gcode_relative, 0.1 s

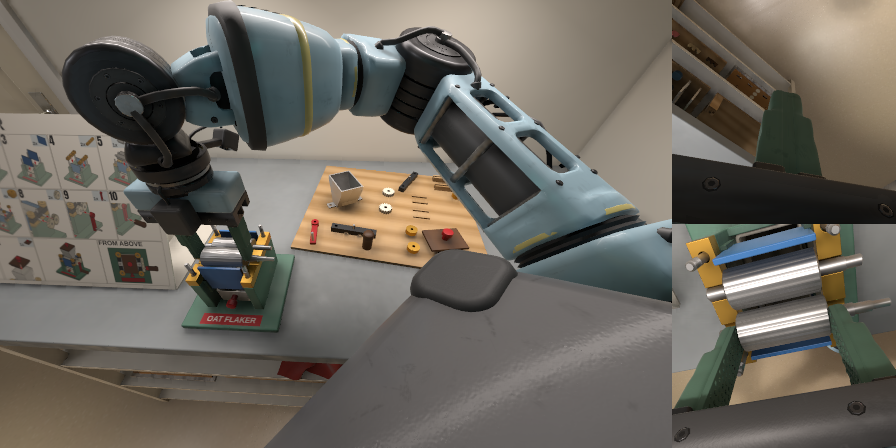R 464 -71 127, 0 0 -100, -70 -71 0, 64. L 375 362 247, 0 0 -100, 26 97 0, 0. Base. Head -42 44. Camera 192 -55 385, 54 -48 -69, -67 -75 0

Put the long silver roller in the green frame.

T1 G91 G1 X-0.2 Y0.3 Z-3.9 A0.0 B0.0 C0.0 S53.6
T2 G91 G1 X0.0 Y0.0 Z0.0 A0.0 B0.0 C0.0 S0.2
